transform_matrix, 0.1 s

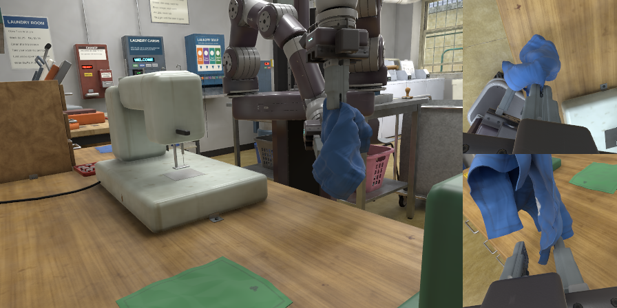R 509 98 871, 90 15 -40, 16 -99 0, 34. L 538 99 985, 17 1 -98, 44 -89 7, 2. Camera 1152 81 1029, -94 -28 -21, -27 96 -6
right matrix: 0.396 0.164 0.904 0.509 0.067 -0.987 0.149 0.098 0.916 0.002 -0.401 0.871; gripper: 0.034
left matrix: 0.879 0.444 0.174 0.538 0.450 -0.893 0.006 0.099 0.158 0.073 -0.985 0.985; gripper: 0.002

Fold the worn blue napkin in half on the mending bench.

right matrix: 0.394 0.164 0.904 0.507 0.067 -0.987 0.149 0.098 0.917 0.001 -0.400 0.872
left matrix: 0.819 0.547 0.171 0.536 0.551 -0.834 0.026 0.105 0.157 0.073 -0.985 0.985; gripper: 0.003
